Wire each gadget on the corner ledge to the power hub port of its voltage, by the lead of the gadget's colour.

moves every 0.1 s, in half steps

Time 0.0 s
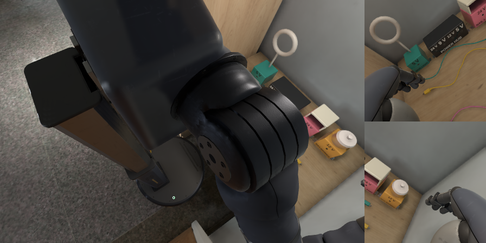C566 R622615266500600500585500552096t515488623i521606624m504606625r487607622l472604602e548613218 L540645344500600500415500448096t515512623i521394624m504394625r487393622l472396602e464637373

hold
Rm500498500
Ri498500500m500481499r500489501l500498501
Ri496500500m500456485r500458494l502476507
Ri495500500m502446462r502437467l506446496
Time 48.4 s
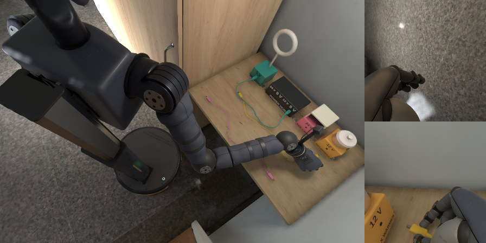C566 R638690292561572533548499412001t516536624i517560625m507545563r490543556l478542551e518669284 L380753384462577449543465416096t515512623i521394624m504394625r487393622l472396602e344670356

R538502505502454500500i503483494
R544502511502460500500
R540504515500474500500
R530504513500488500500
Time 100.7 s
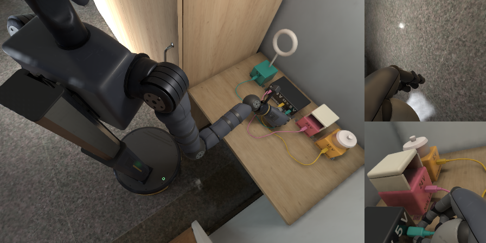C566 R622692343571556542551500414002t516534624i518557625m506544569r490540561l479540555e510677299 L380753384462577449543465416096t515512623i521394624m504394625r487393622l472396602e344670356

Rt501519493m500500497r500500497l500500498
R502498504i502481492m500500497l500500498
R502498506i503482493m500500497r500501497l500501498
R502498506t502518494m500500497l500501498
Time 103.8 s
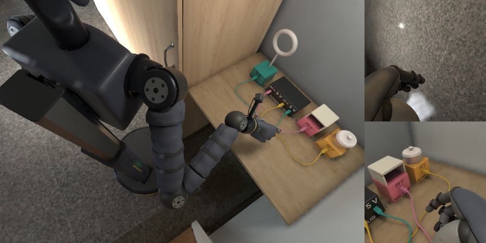C566 R584671321540575553580499441054t515500625i515594625m507544574r490540566l479539559e490653254 L380753384462577449543465416096t515512623i521394624m504394625r487393622l472396602e344670356

R476488485496490504500e476478485
R488494492498494502500e488490494
Re496498500
hold
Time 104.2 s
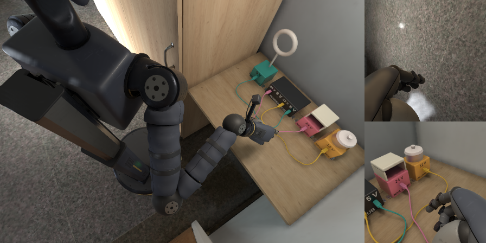C566 R581670320536577554583500445054t515500625i515594625m507544574r490540566l479539559e486650251 L380753384462577449543465416096t515512623i521394624m504394625r487393622l472396602e344670356

hold
hold
hold
hold
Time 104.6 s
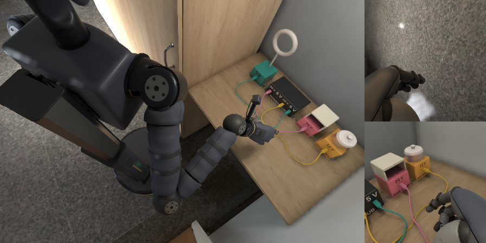C566 R581670319536577554583500445054t515500625i515594625m507544574r490540566l479539559e486650252 L380753384462577449543465416096t515512623i521394624m504394625r487393622l472396602e344670356

hold
hold
hold
hold
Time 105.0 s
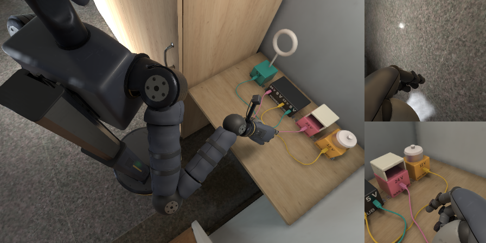C566 R581670319536577554583500445054t515500625i515594625m507544574r490540566l479539559e486650252 L380753384462577449543465416096t515512623i521394624m504394625r487393622l472396602e344670356

done
